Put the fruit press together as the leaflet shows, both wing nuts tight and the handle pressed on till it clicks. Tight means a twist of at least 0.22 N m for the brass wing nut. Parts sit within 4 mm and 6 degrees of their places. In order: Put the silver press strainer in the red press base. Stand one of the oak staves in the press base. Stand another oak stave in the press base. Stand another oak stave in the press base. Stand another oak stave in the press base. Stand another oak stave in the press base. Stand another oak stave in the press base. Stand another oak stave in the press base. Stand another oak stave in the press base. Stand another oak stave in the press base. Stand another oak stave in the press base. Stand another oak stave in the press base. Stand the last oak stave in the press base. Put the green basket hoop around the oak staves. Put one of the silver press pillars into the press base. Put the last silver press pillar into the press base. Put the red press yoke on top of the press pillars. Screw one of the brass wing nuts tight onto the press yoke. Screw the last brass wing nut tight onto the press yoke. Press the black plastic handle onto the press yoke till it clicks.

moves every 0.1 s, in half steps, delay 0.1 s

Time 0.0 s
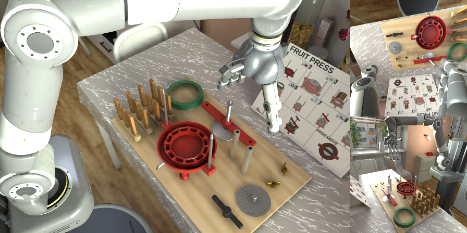C549 R540629372500600500458500591152t500408676i530590678m500590678r470590678e444557349

hold
Ri500503499r500503499
Ri500513494r500513494
Ri500520490r500520490
Ri500528482r500528482
Ri500522485r500522485
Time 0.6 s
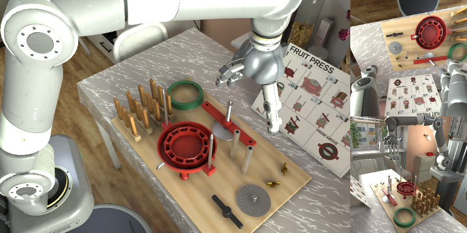C549 R540629372500600500458500591152t500408676i530609669m500590678r470609669e444557349

Ri500515489r500515489
Ri500508494r500508494
hold
Rt500501500m500499500
R501504499500502500500t500509500m500491500
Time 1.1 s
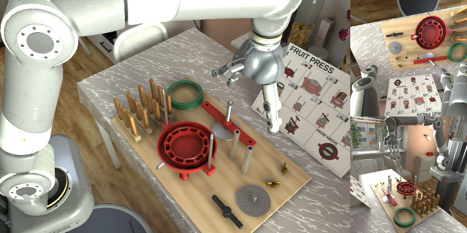C549 R540629372500600500458500591152t500407676i530624658m500590678r470624658e444557349

R504508499500504500500t500512500m500488500
R508514497500506500500t500511500m500489500
R511520497501508501500t500509499m500490499
R515526496501510501500t500508499m500489499
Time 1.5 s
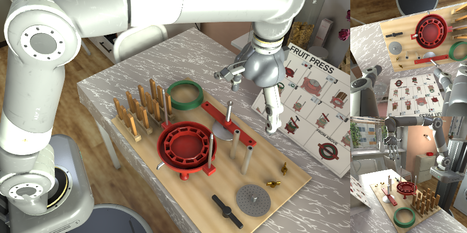C549 R542633372499600500462499593132t500420676i530623658m500576679r470623658e446558349

R520530494501512499500t500507500m500489500
R518536493501514499500t500507500m500488500
R518538493503516500500t500507500m500488500
R518540493503516500500t500508500m500488500
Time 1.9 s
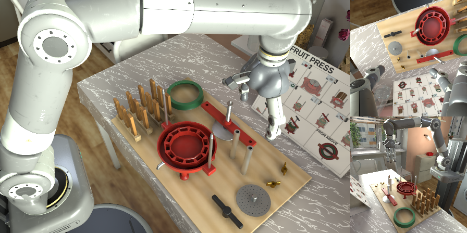C549 R546640370499600502472498596110t500428676i530623658m500562678r470623658e450560349

R518540490503516500500t500508500m500488500
R515540490503518500500t500508500m500488500
R514540488501518499500t500509500m500488500
R514540488501516499500t500509500m500488500
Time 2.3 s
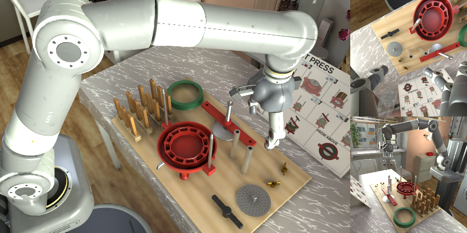C549 R550649368499600503486497599087t500437676i530623658m500548678r470623658e454562350

R514540488503516500500t500510500m500488500
R514542488503516500500t500510500m500488500
R511542489501516499500t500510500m500488500
R507540487501518499500t500511500m500495500
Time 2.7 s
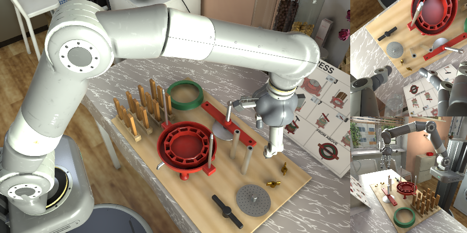C549 R552659366500600505498495600063t500447676i530623658m500534678r470623658e458565350

R508540486503518500500t500511500m500495500
R510540484503518500500t500512500m500496500
R508542483501516499500t500512499
R504542484501516499500t500513499
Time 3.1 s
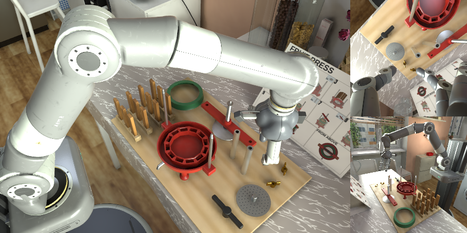C549 R554668362500600506512494599045t500460676i530623658m500528678r470623658e461567349

R503540486501518499500t500504499i500501499m500494499r500501499
R501540484503518500500t500513497i500498501m500479493r500498501
R503540483503516500500t500502500i500501499m500499500r500501499
R501540482501516499500t500512498i500500499m500488496r500500499
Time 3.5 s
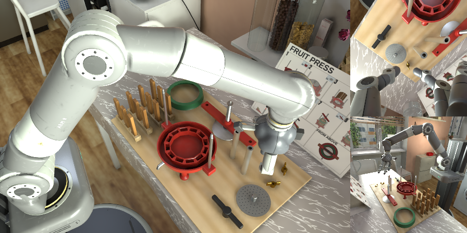C549 R555677359501600508525492596022t500470674i530620661m500515675r470620661e463569349

R498540482503516497500t500500501i500505496m500512503r500505496
R498540482503516497500m500509502
R497542480501516499500i500503497r500503497
R497542483501516499500t500498501i500504496r500504496
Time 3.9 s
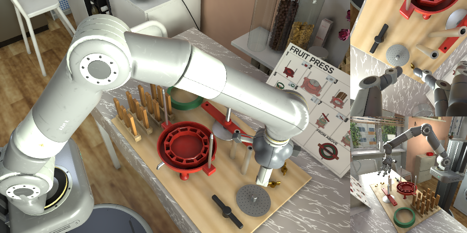C549 R555687354503600509537491592031t500471675i530622660m500526677r470622660e465571348

R495540482501516499500i500504496r500504496
R494536480501514499500i500505496r500505496
R494536483501514499500
R494534483501514499500i500504496r500504496
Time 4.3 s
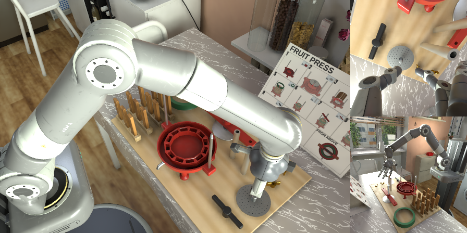C549 R554695351505599509548489587033t500470676i530623658m500527678r470623658e467572347

R493532485501512499500i500501498r500501498
R496526487501508499500
R496522490500506500500e506506506
R496518493500506500500r500501500
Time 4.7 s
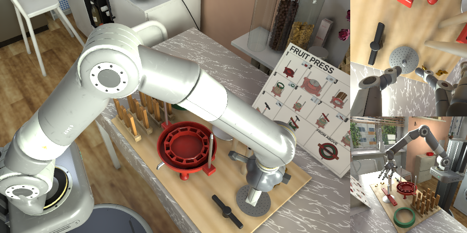C549 R552702348506599510554488583033t500470676i530624657m500527678r470624657e469574347

R497516494500506500500i500500501r500500501
R497514494r500500501
R499510496501502499500i500500501
R499506499
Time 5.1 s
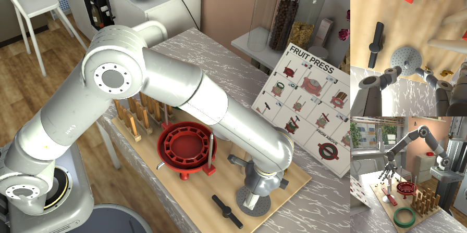C549 R552705347507599510557488581033t500470676i530625657m500527678r470624657e470575346

R499502501500500500500
Rr500501499
hold
Ri500501499
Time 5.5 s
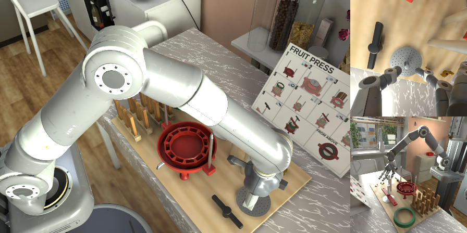C549 R552705347507599510557488581033t500470676i530623658m500527678r470623658e470575347

Rr500502498
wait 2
R499512499t500505500m500496500r500502498
R500526497
R501530499t500505500m500496500r500502498
R501528499t500505500m500496500
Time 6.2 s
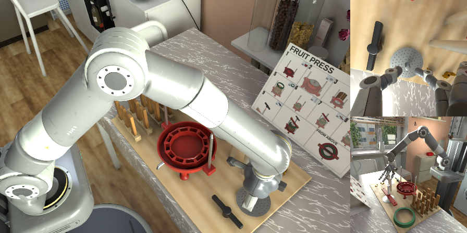C549 R552709346507599510557488581027t500474676i530623658m500524678r470622659e472577346

R499522499t500505500m500496500
R500514500t500505500m500496500
R500506500t500505500m500496500
Rt500505500m500496500
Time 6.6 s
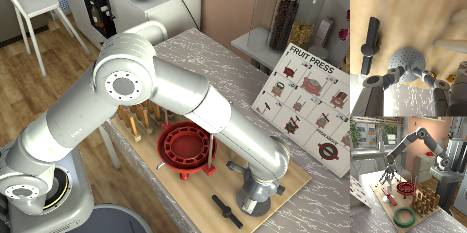C549 R552713346507599510557488581017t500479676i530623658m500520678r470622659e474578346

Rt500502500m500496500
Rt500499500m500496500
R500494500t500511496i500499500m500484494r500501499
R500468500t500522489i500496503m500468483r500497502
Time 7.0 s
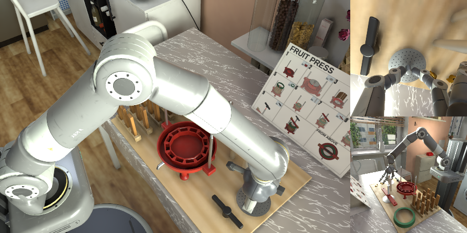C549 R552712346507599510557488581012t500480676i530623659m500516678r470622660e473578346

R500436500t500532483i500493506m500457473r500494505
R499402501i500493505r500492506
R499382507i500495504r500494504
R499378521i500495503r500496503
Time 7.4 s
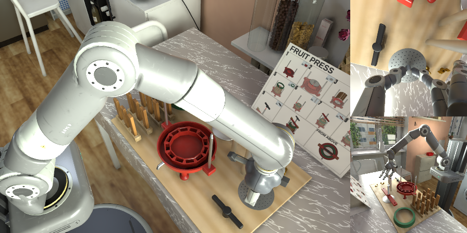C549 R552693347508599510557487581008t500483675i530613667m500515677r470610669e464570346

R495382540i500494504r500499501
R490394562
R483406581i500494504
R472424595499498501500
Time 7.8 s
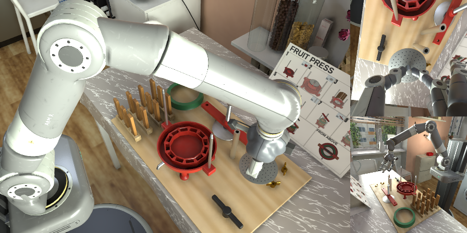C549 R550669359508599510557487581008t500483675i530607671m500515677r470609670e453562349

R458442604
R439460603501498501500
R424472593501498501500
R406488576i500501499r500499500
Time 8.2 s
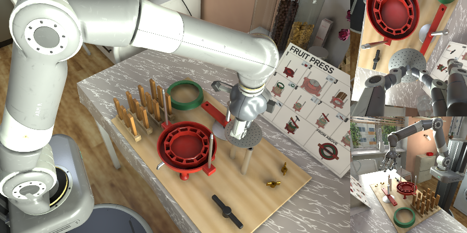C549 R537660381507599510556488582008t500483675i530603673m500515677r470609670e442556353

R393504561500496500500
R387524541
R390544521i500498501r500495503
R403568509i500496502r500493504
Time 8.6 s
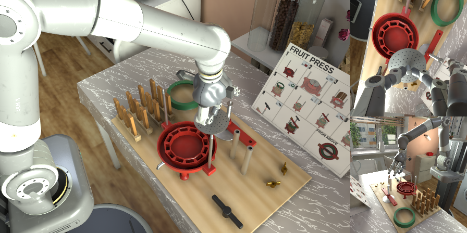C549 R513665391508599510554487583008t500483675i530604672m500515677r470607670e427551350

R419588503500498503500
R445596499
R467594499i500497501r500497501
R484574499e529514528
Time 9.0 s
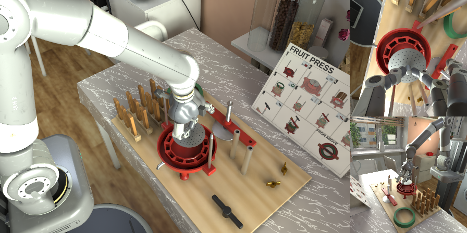C549 R499686392506599510554488584008t500483675i530600674m500515677r470600674e428551353

R494548497i500497501m500457473r500497501
R497522500i500496501r500496502
hold
hold
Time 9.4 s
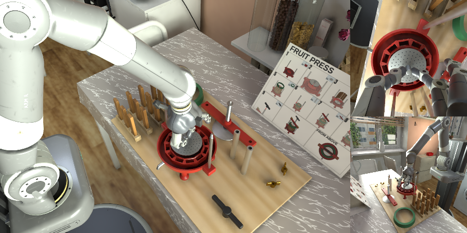C549 R499692392506599510554488583008t500483675i530595676m500515677r470596676e431553356

hold
hold
R501506499499500501500
R503512497500500503500
R504522499500500503500
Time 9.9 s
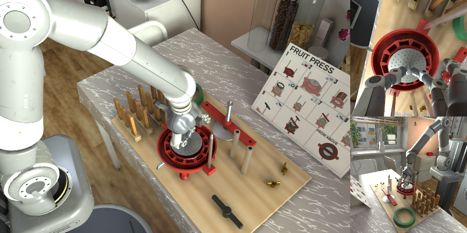C549 R499693392506599510554489584008t500483675i530594676m500515677r470595677e433554356

R503528500
R500530500
R499526499
R499514499
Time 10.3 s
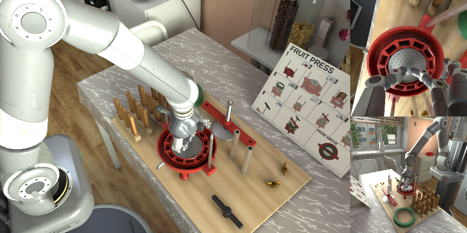C549 R499700391505599510554490584008t500483675i530594676m500515677r470595677e438556359

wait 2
Rt500523490m500466482
Rt500508497m500488495
R499498501t500499500m500501500
R500492500t500498500m500502500
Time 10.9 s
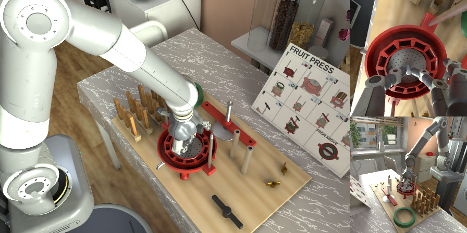C549 R499700391505599510554489584011t500482675i530594676m500516678r470595677e437556359

R500466500t500497500m500502500
R500434500t500496500m500503500
R500402500t500493500i500514493m500506500r500515492
R499382501i500520489r500517491
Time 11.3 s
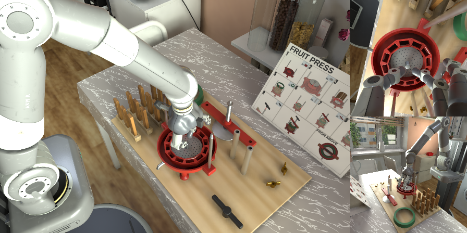C549 R499687391505599510554489584019t500478675i530596675m500520678r470597676e429552354

R494374503m500504500r500517490
R486376509499504501500i500518488r500514490
R465386522499508501500r500510492
R441400535499510501500i500509493r500511491
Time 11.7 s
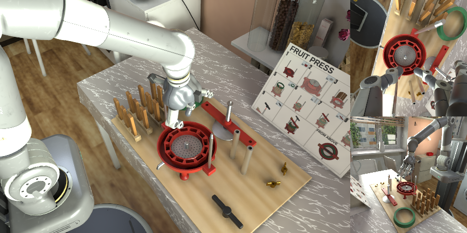C549 R495660394506599510556488582027t500474675i530621660m500524678r470617663e414547343

R416430547497514503500
R399464558497516503500i500502498
R392498565497518503500
R391518564499518501500
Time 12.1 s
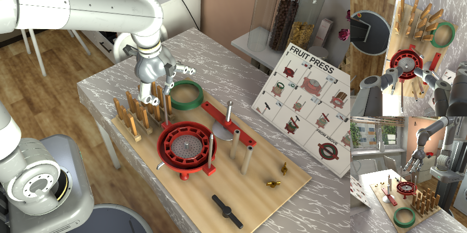C549 R474651406506599508566490575027t500474675i530623659m500524678r470624657e403546337

R393534561499518501500i500503497
R396546558499518501500
R403562554500516503500
R414574548501514501500
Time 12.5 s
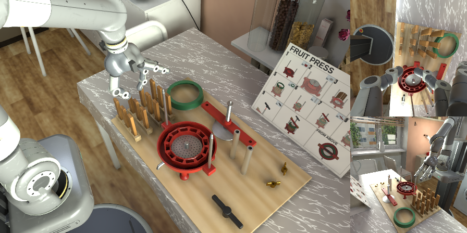C549 R451661419507600505576491565027t500474675i530622659m500524678r470624657e403546339

R434586536501510501500
R455590526501506501500
R476574513501504501500
R492550503
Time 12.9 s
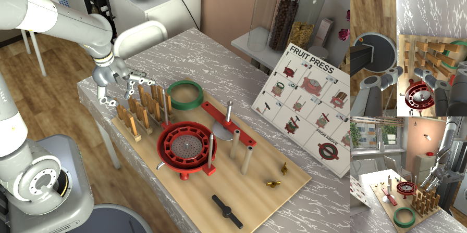C549 R441679425507600504579491560027t500474675i530622659m500524678r470624657e409548350

R499524499
hold
hold
hold
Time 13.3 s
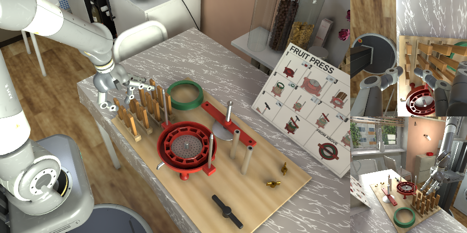C549 R440682425507600505579491560027t500474675i530622659m500524678r470624657e410548352

R501500501
hold
R500500500
hold
R500502500t500503500i500502498m500497500
R500516500m500496500
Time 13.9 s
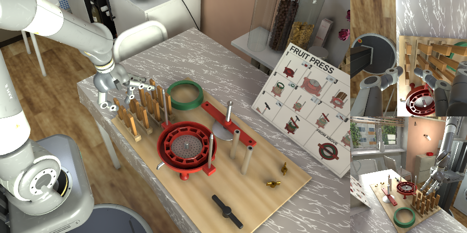C549 R440682425507600505579491560027t500474675i530622659m500524678r470624657e410548352

R500530500t500504500
R501532501t500504500i500503497m500496500
R501526501m500496500
Rt500503500m500496500
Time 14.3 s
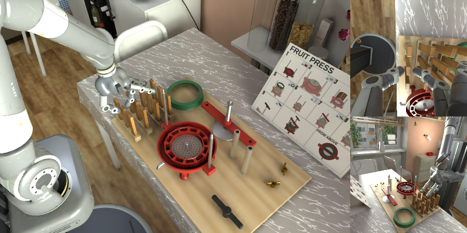C549 R441688425507600505579491560018t500478675i530621660m500519678r470624657e413549356

R499502499t500503500m500496500
R499500499t500503501m500496501
Rt500503501m500496501
Rt500504500m500495500
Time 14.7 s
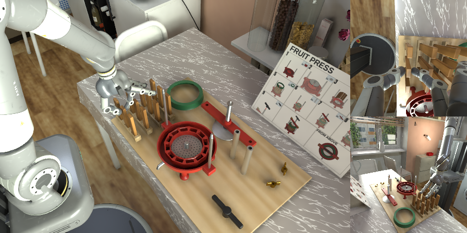C549 R440689425507600505579491560011t500481676i530621660m500515678r470624657e413549357

R500494500t500501500m500498499
R501468499t500507497i500502498m500488495r500498501
R501436499t500513494i500499501m500478489r500495504
R503404497t500519492i500495504m500471485r500493506
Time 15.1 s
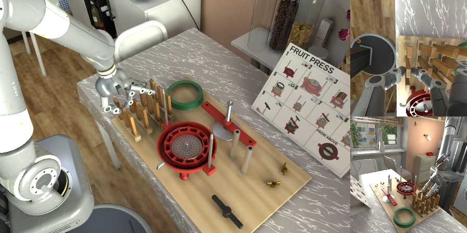C549 R441684425507600505579491560007t500482676i530620661m500513678r470623658e410548351

R507384496499502501500t500518492i500493506r500492506
R521378484499508501500i500492506r500492506
R536386471499514501500i500493505r500492506
R557412450499520501500i500495503r500492505
